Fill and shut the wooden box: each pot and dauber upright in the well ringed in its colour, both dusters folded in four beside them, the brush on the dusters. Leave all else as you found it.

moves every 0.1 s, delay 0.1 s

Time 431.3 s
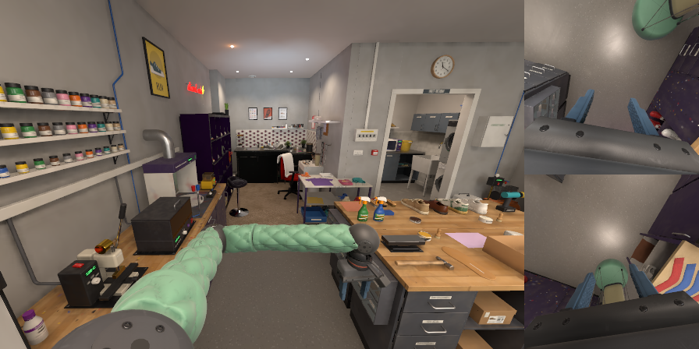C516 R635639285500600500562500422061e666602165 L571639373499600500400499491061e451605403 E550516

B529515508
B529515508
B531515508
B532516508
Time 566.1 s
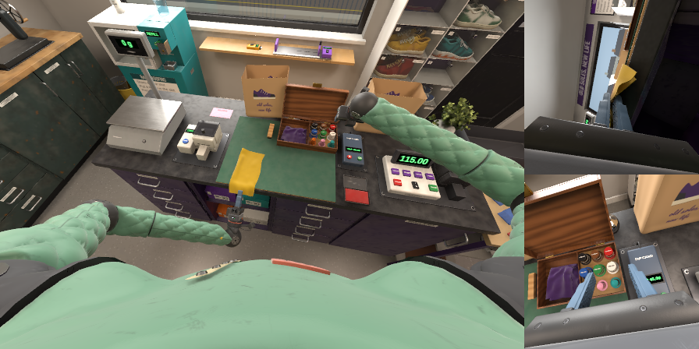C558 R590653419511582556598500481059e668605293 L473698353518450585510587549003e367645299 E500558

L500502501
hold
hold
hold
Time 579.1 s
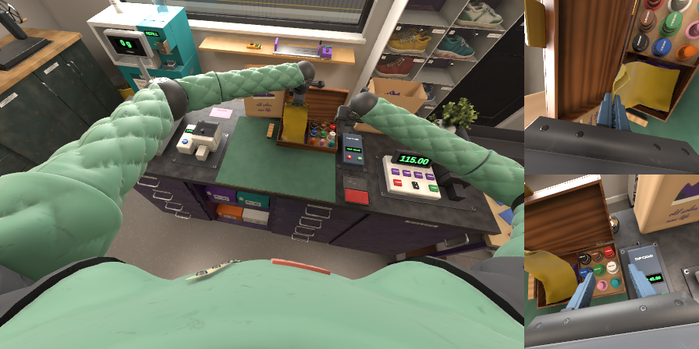C558 R589653417511582556598500481059e667605291 L540656450507593537483537409003e428586364 E500558

L502502505
L502506503502501499500
L500510501503501499500
L498513499503500499500
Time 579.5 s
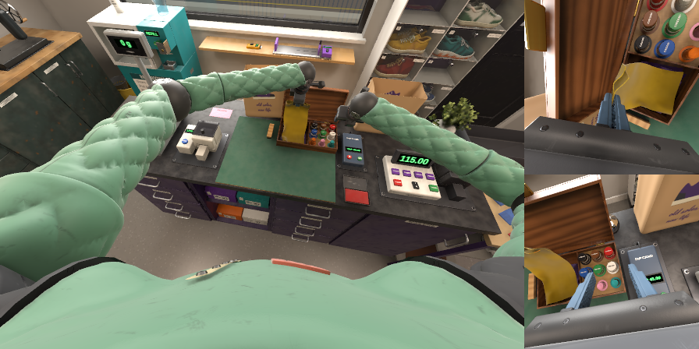C558 R589653417511582556598500481059e667605291 L541659451508592538482539410003e429588364 E500558

L499513497504500499500
L499511494504500499500
L498508492504500499500
L497507489504500499500
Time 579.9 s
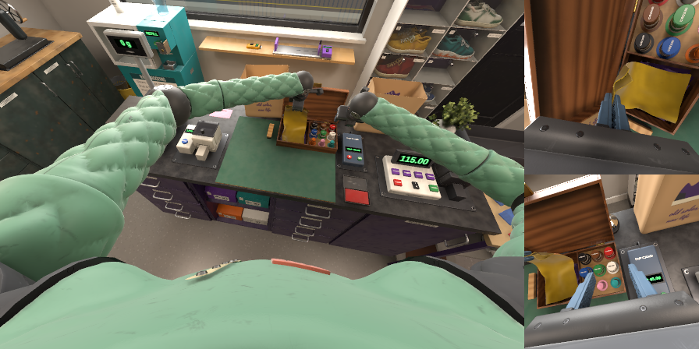C558 R589653417511582556598500481059e667605291 L541664450509590543483544412003e428592363 E500558

L498506486504500499500e500506498
L498506486504500499500
L497506486504500500500
L497506486504500500500
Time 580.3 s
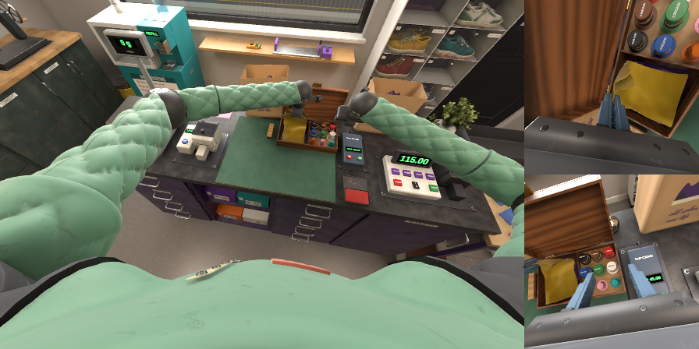C558 R589652417511582556598500481059e667604291 L541668445510587548484549415003e424594362 E500558

L498505487504500499500
L498505487503500499500
L497506487503500499500
L497507487504500499500
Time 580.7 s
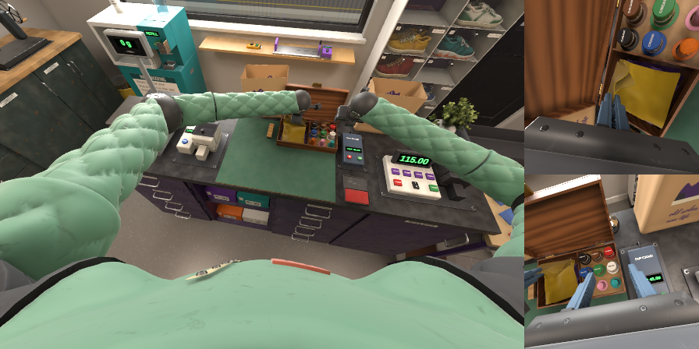C558 R589652418511582556598500481059e667605291 L540671440510584553484554417003e420597360 E500558

L497507487504500499500
L497506487503500499500
L498506487503500499500
L498507488503500500500
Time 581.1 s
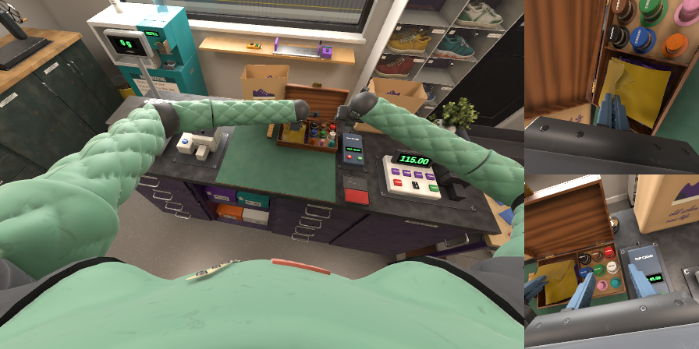C558 R589652418511582556598500481059e667605291 L539674435511581557485558420003e417600358 E500558

L497508488503500500500
L497509489503500499500
L497509490503500499500
L498509490503500500500e504506497
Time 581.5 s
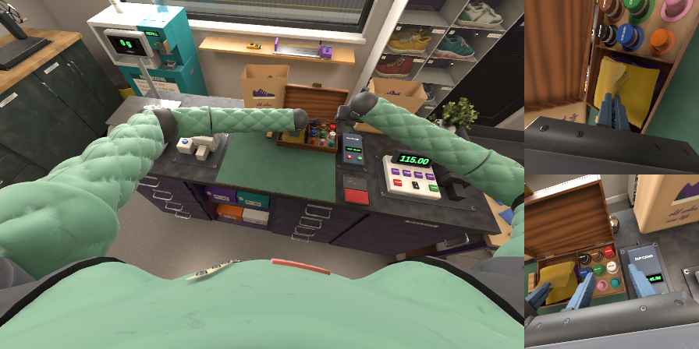C558 R589653418511582556598500481059e667605291 L539679430512579560485562423003e415604356 E500558

L498510491502500500500
L498511492
L498511492501500499500
L499508494
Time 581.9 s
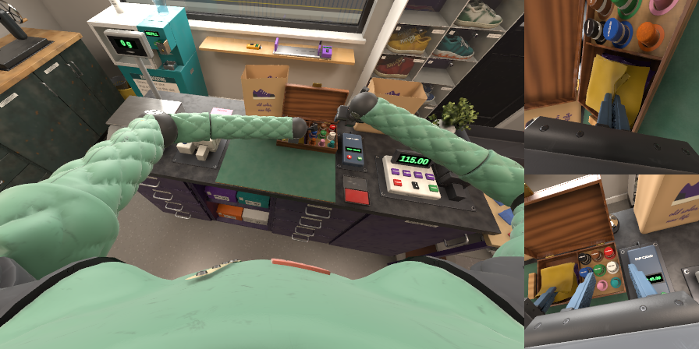C558 R589653418511582556598500481059e667605292 L538684427512577562485563424003e415607355 E500558

L498506496501500500500
hold
L499500498
hold
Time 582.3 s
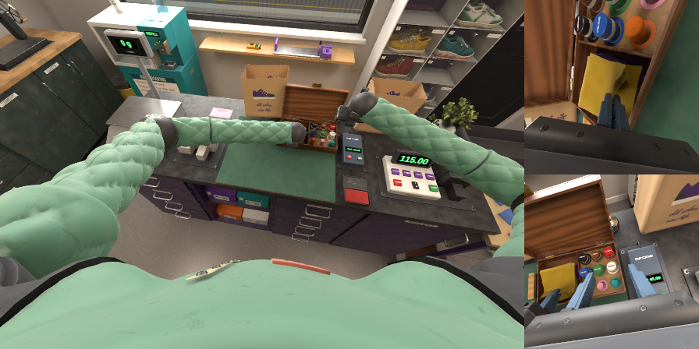C558 R589653418511582556598500481059e667605292 L538687426512577563486564425003e415609354 E500558

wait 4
L499499499500500500511
hold
hold
hold
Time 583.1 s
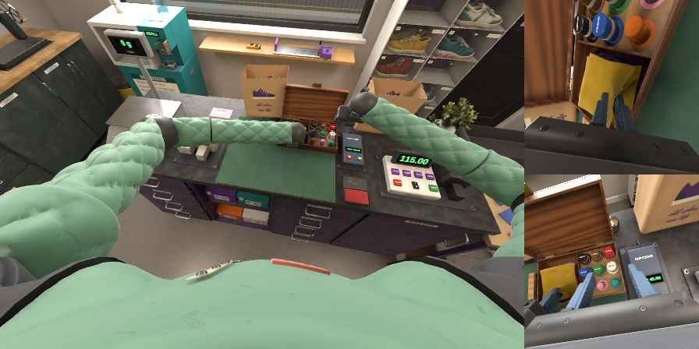C558 R589653418511582556598500481059e667605292 L538687426512577563486564425014e415609354 E500558

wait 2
L499497497
L498495496
L498493494
L498492493
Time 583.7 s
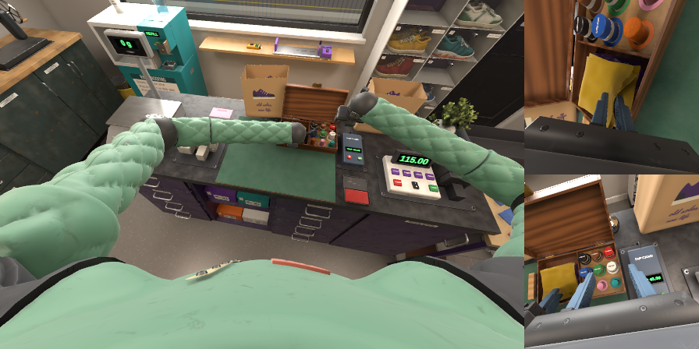C558 R589653418511582556598500481059e667605292 L538686425512577563486564425014e414608354 E500558

L498491491
L497489491
L497488491
L497486490
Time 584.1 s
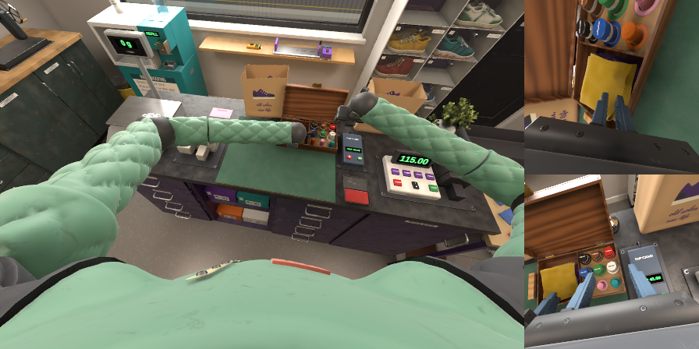C558 R589653418511582556598500481059e667605292 L537683421512577563485564425014e412607354 E500558

L497484491e499493503
L498483492e500492504
L499488494
hold
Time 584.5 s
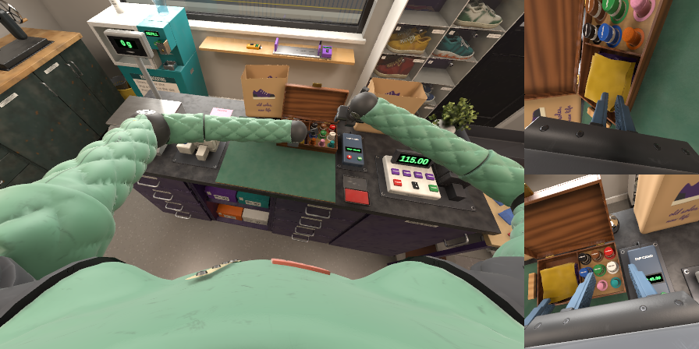C558 R590653418511582556598500481059e667605292 L537676418512577563486564425014e410604355 E500558

hold
hold
L497497500498497498500
L495494501496494496504
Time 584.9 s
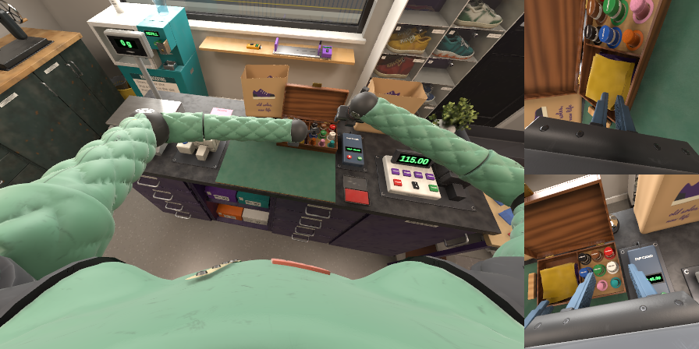C558 R589653418511582556598500481059e667605292 L536676418512577562488563424014e409605355 E500558

L493491501494491495500
L493490501493489494507
L493490503492489493500
L492491504492489494500
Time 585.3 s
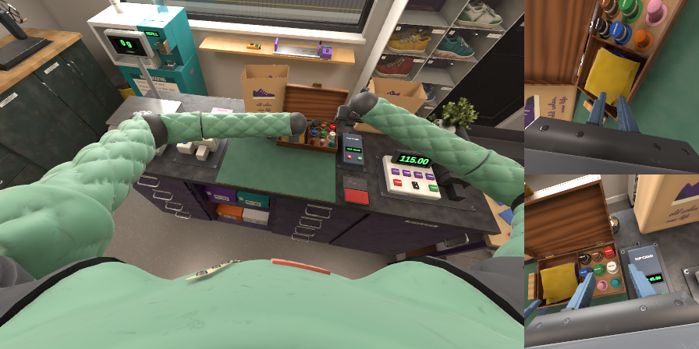C558 R589653418511582556598500481059e667605292 L534673419510583555505555417021e408606354 E500558

L492493504492488494500
L492495503492488494505
L491497504493488494500
L491497505493487494500
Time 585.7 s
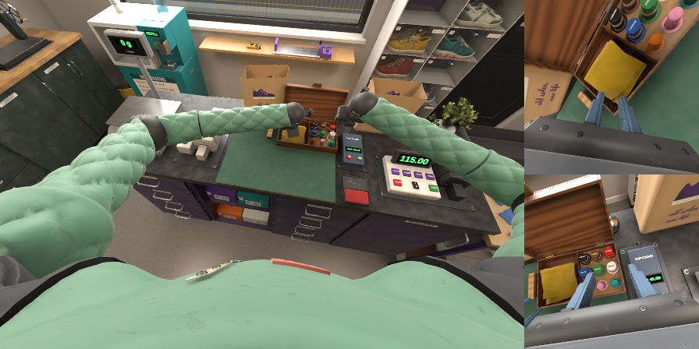C558 R590653418511582556598500481059e667605292 L531671421509588547525544414026e407608353 E500558

L490498506493486495500e507504500
L489499506494487496504
L489500507494487496500
L488500508494486496500
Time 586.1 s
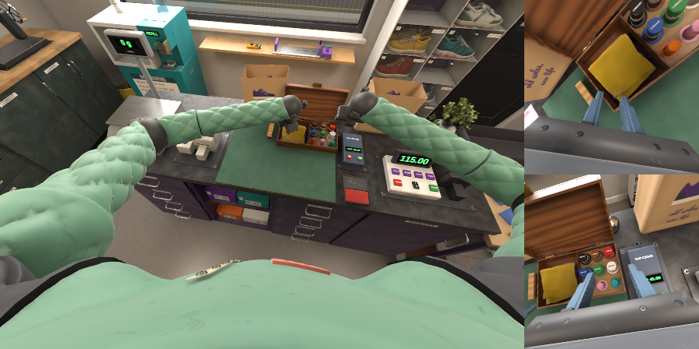C558 R590652418511582556598500481059e667605292 L526671425506592539546532417030e407610352 E500558

L488500508494486497500
L488499509493486497505
L488499509494487496500
L488500510494487496500
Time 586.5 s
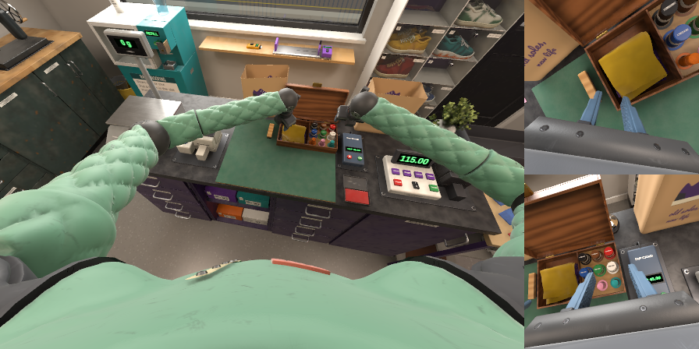C558 R590652418511582556598500481059e667605291 L521671429504595531564522426035e408612351 E500558

L488501509494486496500
L488500509494486496504
L489500509494486497500e511501501
L489501509495486497500e512500502
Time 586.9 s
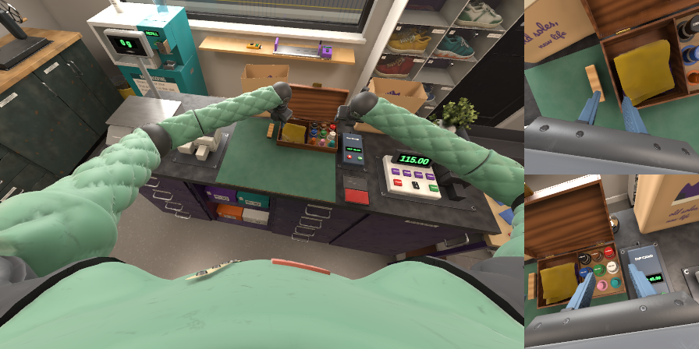C558 R590652418511582556598500481059e667605291 L517673434503597522579511440039e409614350 E500558

L490503508495486497500
L489506508496485498503
L490508508497485499500
L490511508496485499500
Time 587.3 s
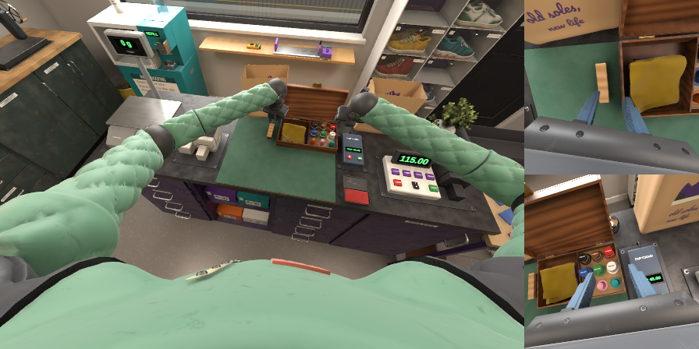C558 R590653418511582556598500481059e667605291 L513676438502599517591505458042e411616349 E500558

L490513508496485498500
L490513508497486498500
L492510505498489499500
L495506503498492499503
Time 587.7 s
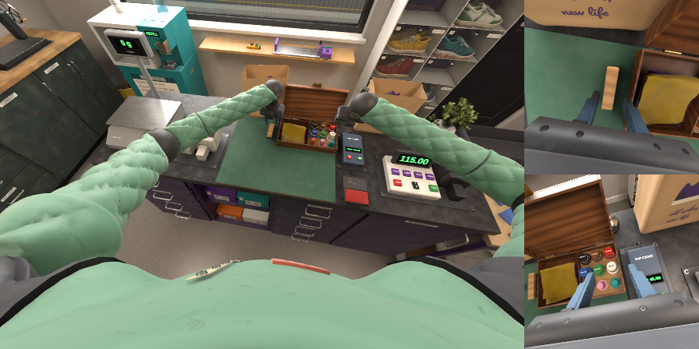C558 R590653418511582556598500481059e667605291 L509682441502599511597501477042e414619348 E500558

L497503501
L498500499500499500500
hold
hold
hold
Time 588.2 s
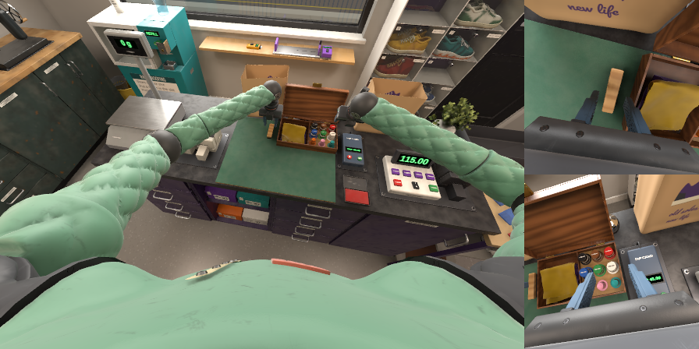C558 R590653418511582556598500481059e667605291 L508683442502599510598500481045e415619348 E500558

L500501499499500500500
L500504499497500500497
L501507499496500501500
L500509499495500501500
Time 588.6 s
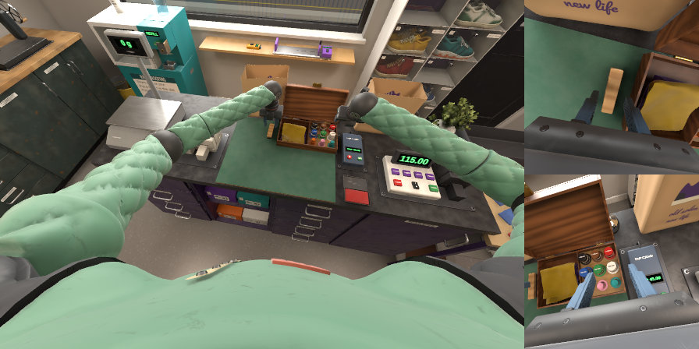C558 R590653418511582556598500481059e667605291 L509685442501600507598500481041e418619349 E500558

L500511498495500501500
L499511498496500500500
L499512498497500500500
L499512499e517499503
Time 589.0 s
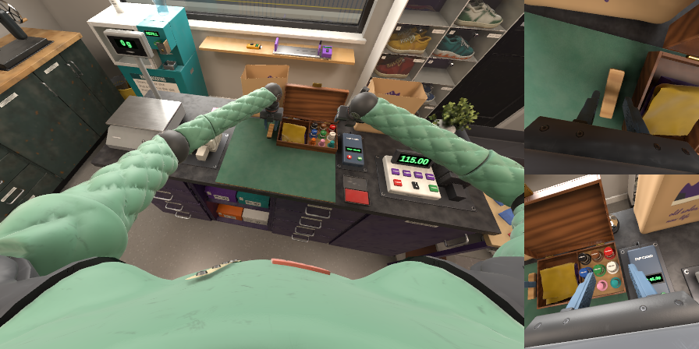C558 R589653417511582556598500481059e667605291 L509691442500600500598500481042e422620349 E500558

L500510499
L499506499
L499503499
hold
